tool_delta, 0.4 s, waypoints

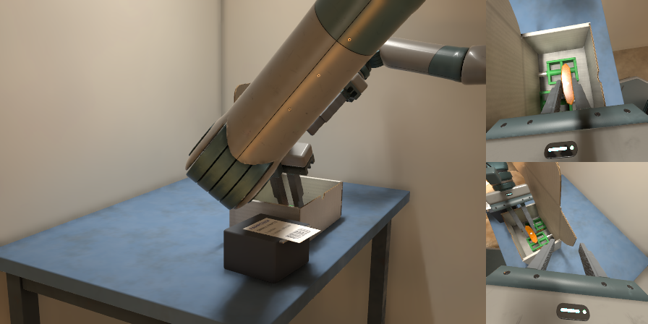R 152 220 1365, -66 71 -25, -35 0 94, 62. L 107 365 1173, 23 88 41, 87 0 -49, 26. Base. Camera 412, 0 22 98, 100 0 0

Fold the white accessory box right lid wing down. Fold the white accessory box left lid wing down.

R500500500 L502500497500500500514 B500500500
